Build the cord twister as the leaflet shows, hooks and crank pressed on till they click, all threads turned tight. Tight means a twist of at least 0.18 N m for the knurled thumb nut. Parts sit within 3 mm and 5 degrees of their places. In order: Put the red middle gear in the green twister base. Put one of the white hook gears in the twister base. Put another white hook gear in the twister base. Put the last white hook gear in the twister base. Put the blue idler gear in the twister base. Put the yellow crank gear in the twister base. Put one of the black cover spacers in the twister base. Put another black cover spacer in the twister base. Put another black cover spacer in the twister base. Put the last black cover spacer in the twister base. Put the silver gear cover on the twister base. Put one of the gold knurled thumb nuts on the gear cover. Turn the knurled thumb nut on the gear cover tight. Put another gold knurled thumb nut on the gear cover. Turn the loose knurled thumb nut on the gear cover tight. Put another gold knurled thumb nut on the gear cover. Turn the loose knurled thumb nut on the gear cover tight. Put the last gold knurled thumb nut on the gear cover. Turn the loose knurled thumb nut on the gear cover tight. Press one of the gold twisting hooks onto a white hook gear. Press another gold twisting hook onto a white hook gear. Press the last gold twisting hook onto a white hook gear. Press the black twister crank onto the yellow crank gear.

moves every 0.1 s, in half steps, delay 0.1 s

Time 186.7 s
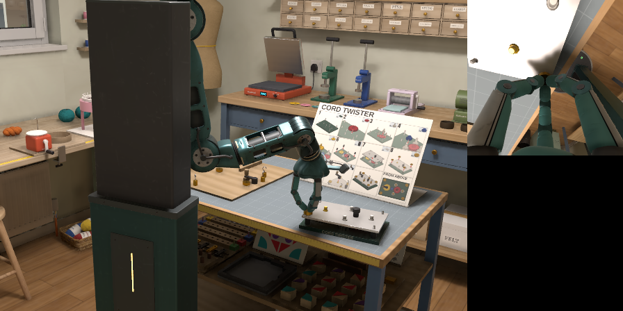C518 R551649604499600499428499431005t500489652i509505652m490506652e477604584

R501492502499494498500t500500501
R502484499500422500500
R504486499502390499500
R502498499502382499500
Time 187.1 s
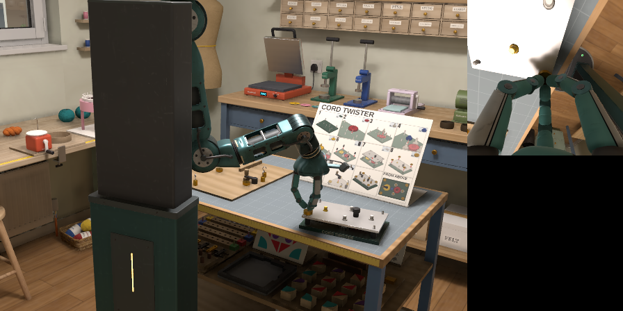C518 R551647604499600499450499413006t500489653i510506653m491505653e479604584

R502514499500382500500
R502524501500412500500
R501518502502500499500
R500514500500582500500t500499500
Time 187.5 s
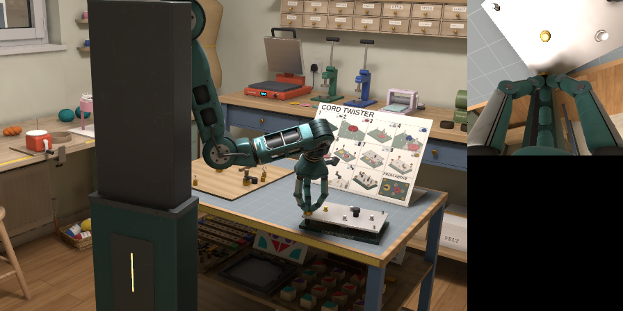C518 R552649604500600500499500400005t500490652i509505653m490506653e487602584

R500514500498616501500
R500514500498620501500
R498512501500618500500
R500506500501594498500
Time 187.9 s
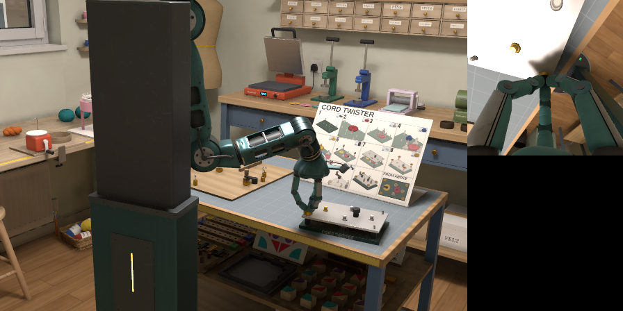C518 R552649604499600500423499436005t500490652i509505652m491505652e475605584

R500496500499512498500
R501484502500430500500t500499500
R502484501500394500500
R502494499499384498500
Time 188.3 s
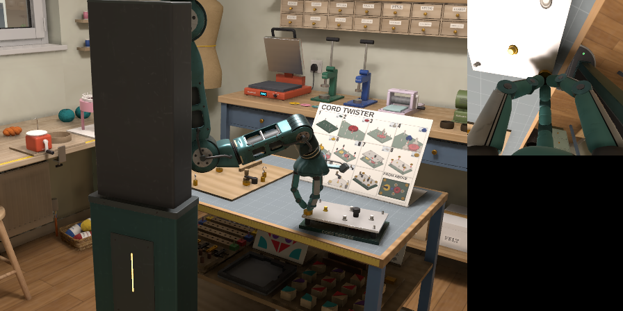C518 R551647605499600499446499416006t500489652i510506653m491505653e479604584

R502512499502382499500
R502524499502398499500
R502520499500482500500
R500514500500570500500
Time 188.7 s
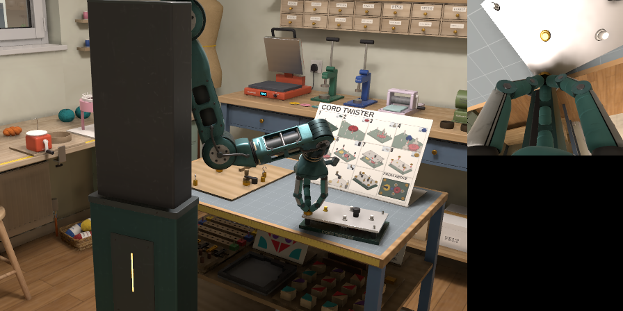C518 R552649604500600500502500400005t500489652i509505652m491505652e487602584

R500514500500612500500
R500514500500620500500
R500512500500618500500
R500508500499606498500t500501501
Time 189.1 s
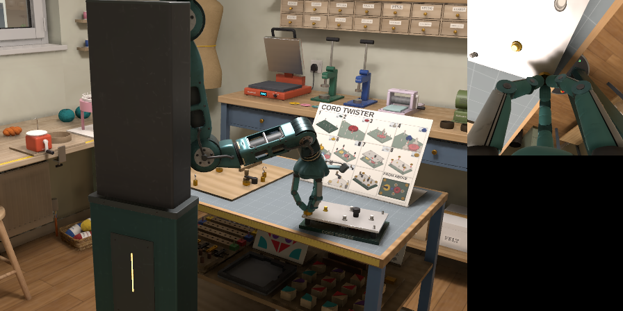C518 R552649604499600500427499432005t500489652i509505652m491505652e475605584

R501498502499530498500
R500486500500442500500
R502484499500398500500
R504492499499386498500
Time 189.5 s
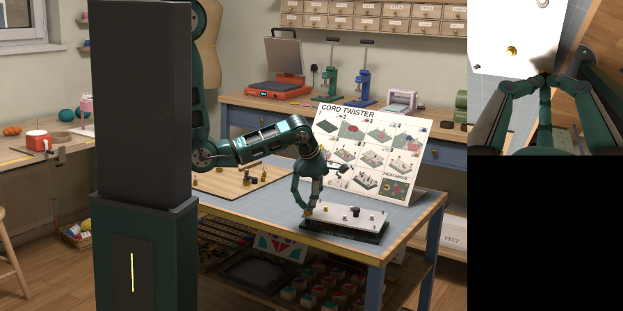C518 R551647604499600499434499425005t500490653i510506653m491505653e475605584

R502508499500384500500t500499500
R502522499502388499500
R502520501502462499500
R500514500500556500500t500499500
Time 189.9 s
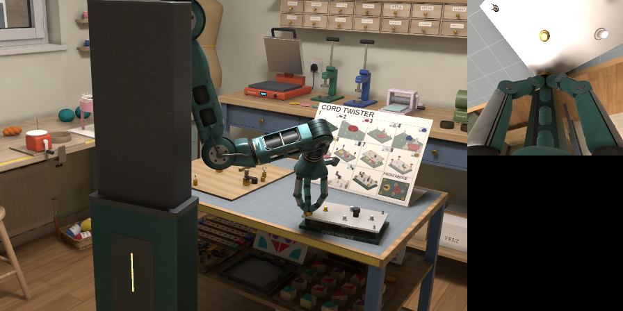C518 R552649604500600500508500400005t500490652i509505653m490506653e487602584

R500514500498606501500
R500514500498620501500
R500512500500620500500
R500510500499614498500
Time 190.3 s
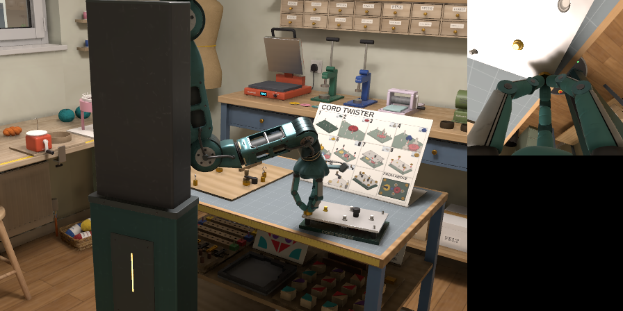C518 R551649604499600499437499422005t500490652i509505652m491505652e479604584

R500500500499548498500
R500488500499456498500
R502484499500402500500
R504488499502386499500
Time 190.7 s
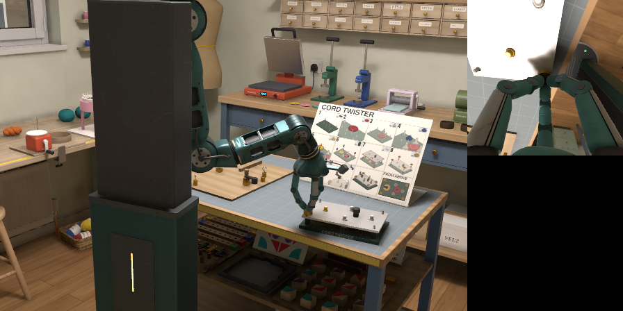C518 R551648604499600499431499427005t500489652i510506653m491505653e475605584

R502504499502384499500
R502522501500384500500
R502522501500414500500
R501510502502460499500
